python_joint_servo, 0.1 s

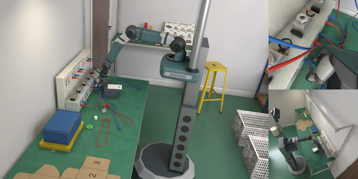R joints 4 77 76 10 93, 671 -11 829, 30 58 -76, 6 -80 -59, 14, tips 17 27 107, 17 68 108, 6 44 69. Torso joints 830. Base. Camera 47 1718 1824, 15 -87 -47, -97 -21 8
arm.servo_j([0.072, 1.350, 1.334, 0.178, 1.630])
arm.gripper.move(0.014)
arm.move_thumb(0.017, 0.027, 0.107)
arm.move_index(0.017, 0.068, 0.108)
arm.move_middle(0.006, 0.044, 0.069)
torso.move(0.830)
base.move(0.000, 0.000, 0.000)

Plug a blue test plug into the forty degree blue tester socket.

arm.servo_j([0.071, 1.349, 1.336, 0.177, 1.630])
arm.move_thumb(0.017, 0.027, 0.106)
arm.move_index(0.017, 0.067, 0.107)
arm.move_middle(0.006, 0.044, 0.074)
